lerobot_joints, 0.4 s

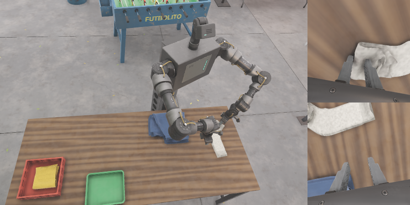R joints 86 21 -108 104 -60 -12 106, 490 -96 963, 9 19 -98, 90 -43 0, 40. L joints 72 31 -119 99 -46 -14 -13, 412 199 818, -6 -17 -98, 25 -96 15, 25. Torso joints 868. Base. Camera 717 -806 2239, -44 36 -82, 55 83 8
{"right_j1.pos": 85.9, "right_j2.pos": 21.3, "right_j3.pos": -108.2, "right_j4.pos": 104.5, "right_j5.pos": -59.7, "right_j6.pos": -12.2, "right_j7.pos": 105.7, "right_grip.pos": 36, "left_j1.pos": 71.8, "left_j2.pos": 31.3, "left_j3.pos": -118.9, "left_j4.pos": 99.2, "left_j5.pos": -46.3, "left_j6.pos": -13.6, "left_j7.pos": -12.9, "left_grip.pos": 23, "t1.pos": 867.7, "forward.pos": 0.0, "left.pos": 0.0, "turn_left.pos": 0.0}

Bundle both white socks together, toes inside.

{"right_j1.pos": 85.9, "right_j2.pos": 21.2, "right_j3.pos": -108.2, "right_j4.pos": 104.3, "right_j5.pos": -59.7, "right_j6.pos": -12.1, "right_j7.pos": 105.7, "right_grip.pos": 36, "left_j1.pos": 71.3, "left_j2.pos": 31.1, "left_j3.pos": -118.5, "left_j4.pos": 98.6, "left_j5.pos": -45.5, "left_j6.pos": -13.1, "left_j7.pos": -13.6, "left_grip.pos": 14, "t1.pos": 867.4, "forward.pos": 0.0, "left.pos": 0.0, "turn_left.pos": 0.0}
